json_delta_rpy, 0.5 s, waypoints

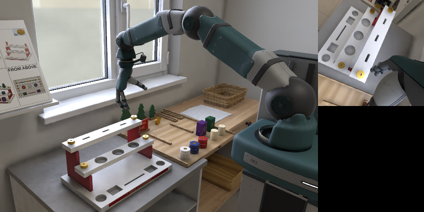R 7 -622 1060, -58 15 -80, 77 -21 -60, 96, tips 15 -12 123, 24 106 124, 6 107 126. Base. Camera 763 197 1439, -70 -63 -35, -68 73 3

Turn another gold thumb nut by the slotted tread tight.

{"arm": {"position": {"x": -11.5, "y": -12.2, "z": -10.6}, "rotation": {"roll": 0.0, "pitch": 0.2, "yaw": 53.9}, "thumb": {"thumb_x": 0.0, "thumb_y": -0.1, "thumb_z": 0.6}, "index": {"index_x": 0.1, "index_y": 0.8, "index_z": -0.4}, "middle": {"middle_x": 0.0, "middle_y": -0.2, "middle_z": 0.0}}}
